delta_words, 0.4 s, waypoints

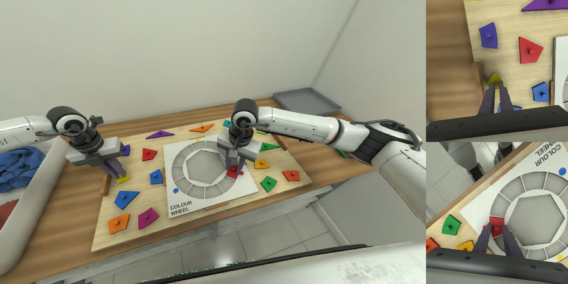R 79 477 290, 0 100 0, -87 0 49, 32. L -354 483 270, 0 100 0, 95 0 31, 12. Base. Camera 522, 0 74 67, 100 0 0

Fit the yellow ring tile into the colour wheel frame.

R right 4 up 17 near 1 cw 1 L right 6 up 24 away 3 ccw 1 close 12 B500500500
